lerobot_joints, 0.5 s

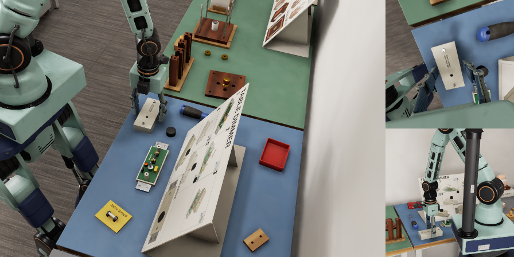R joints -49 33 -4 133 8 15 -63, 267 244 880, -1 0 -100, 98 20 -1, 74. Torso joints 430. Base. Camera 710 -442 1750, -25 61 -76, 89 46 7
{"j1.pos": -49.1, "j2.pos": 32.6, "j3.pos": -3.6, "j4.pos": 133.2, "j5.pos": 7.8, "j6.pos": 14.9, "j7.pos": -62.8, "grip.pos": 53, "t1.pos": 430.4, "forward.pos": 0.0, "left.pos": 0.0, "turn_left.pos": 0.0}

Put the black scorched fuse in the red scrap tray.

{"j1.pos": -60.0, "j2.pos": 27.8, "j3.pos": -16.3, "j4.pos": 123.7, "j5.pos": -4.0, "j6.pos": 36.1, "j7.pos": -52.8, "grip.pos": 18, "t1.pos": 430.4, "forward.pos": -0.1, "left.pos": -0.1, "turn_left.pos": 0.0}
